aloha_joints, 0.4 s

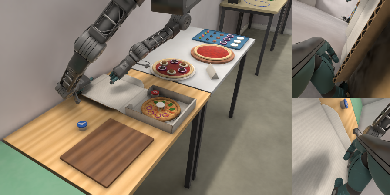R joints 4 15 -74 95 -25 -39 -3, 286 114 65, 57 -6 -82, 13 99 2, 29, tips 16 16 107, 16 78 108, 6 43 74, -10 41 66. L joints 33 34 -82 45 -11 60 10, 449 177 18, 41 -54 -73, 29 84 -46, 29, tips 15 -16 107, 16 -77 107, 6 -44 74, -10 -41 66. Torso joints 563. Base. Camera -420 1196 811, 36 -75 -55, -90 -43 0
[0.571, 0.599, -1.435, 0.794, -0.200, 1.040, 0.168, 0.30, 0.015, -0.016, 0.107, 0.016, -0.077, 0.107, 0.006, -0.044, 0.074, -0.010, -0.041, 0.066, 0.071, 0.271, -1.291, 1.653, -0.437, -0.687, -0.050, 0.31, 0.016, 0.016, 0.107, 0.016, 0.078, 0.108, 0.006, 0.043, 0.074, -0.010, 0.041, 0.066, 0.563, 0.000, 0.000, 0.000]

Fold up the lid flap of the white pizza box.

[0.571, 0.600, -1.435, 0.796, -0.200, 1.039, 0.168, 0.31, 0.016, -0.016, 0.106, 0.016, -0.078, 0.108, 0.006, -0.044, 0.074, -0.010, -0.041, 0.066, 0.090, -0.028, -1.321, 1.263, -0.571, -0.642, 0.048, 0.30, 0.015, 0.017, 0.106, 0.016, 0.078, 0.108, 0.006, 0.044, 0.075, -0.010, 0.040, 0.066, 0.563, 0.000, 0.000, 0.000]
